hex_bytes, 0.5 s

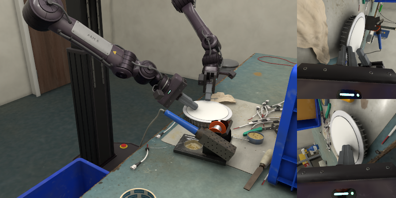R 156 421 867, 82 57 -5, -57 82 4, 0. L 223 434 952, -21 46 -86, -11 -89 -45, 4. Camera 471, 0 41 91, 100 1 0

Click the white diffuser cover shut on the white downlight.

8106E098F800800800FFF8047FE7FF800800800FFF
